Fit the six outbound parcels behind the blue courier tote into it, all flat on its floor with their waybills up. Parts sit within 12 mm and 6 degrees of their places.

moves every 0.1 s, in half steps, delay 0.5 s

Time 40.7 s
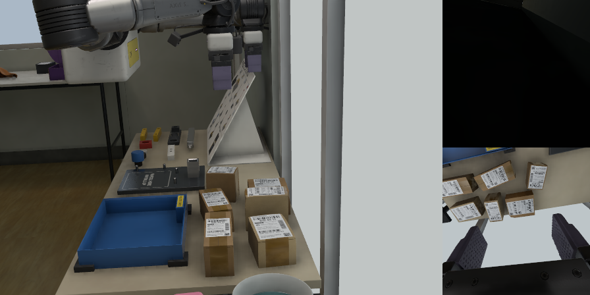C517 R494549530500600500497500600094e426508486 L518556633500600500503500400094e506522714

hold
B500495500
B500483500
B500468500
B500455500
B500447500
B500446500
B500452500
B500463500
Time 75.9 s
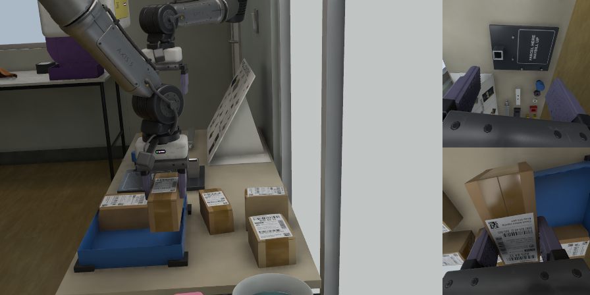C517 R459593479500600500400500498054e425478451 L457560569500600497401500512094e503507638

R448522513
R474516507
R490508501
hold
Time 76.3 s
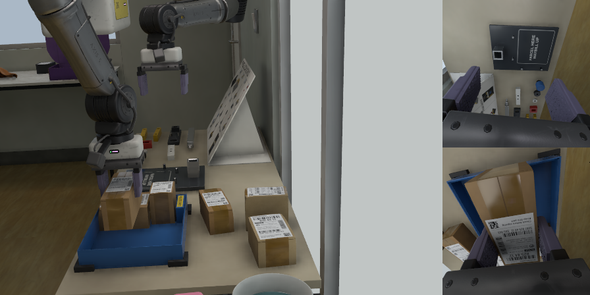C517 R438594484501600500400501497054e423474451 L457560569500600497401500512094e503507638

hold
hold
hold
hold
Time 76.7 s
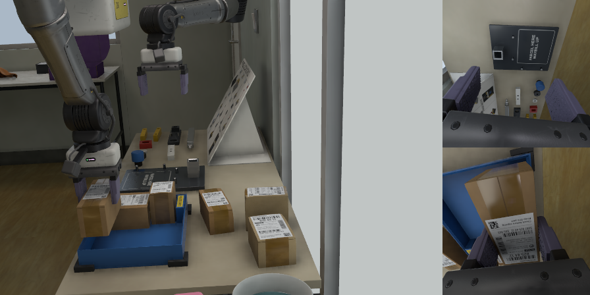C517 R430598486500600500400500497054e423478450 L457560569500600497401500512094e503507638

R500502500
R500504500
R500510500
R499514498
R500518500
R500520500
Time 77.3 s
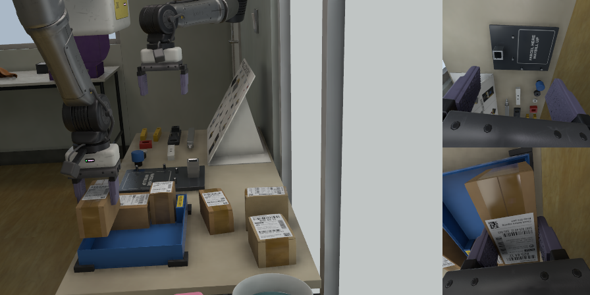C517 R430598486500600500400500497054e423478450 L457560569500600497401500512094e503507638

R500522500
R500522500
R500522500
R502522499
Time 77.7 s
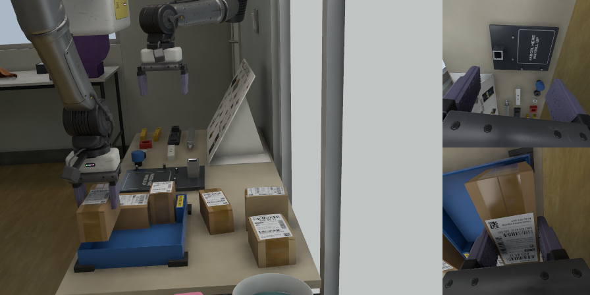C517 R430602486500600500400500497054e422481450 L457560569500600497401500512094e503507638

R500522500
R500520500
R500518500
R500518500
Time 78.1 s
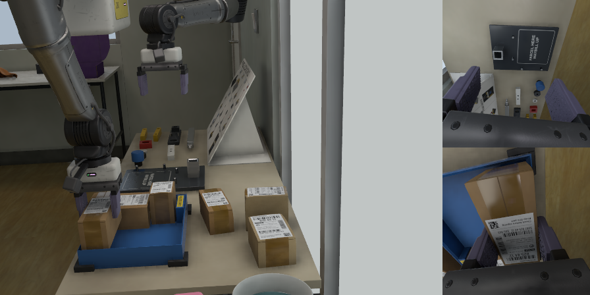C517 R430606486500600500400500497054e422487450 L457560569500600497401500512094e503507638

R500512500
R500504500
hold
R502500499
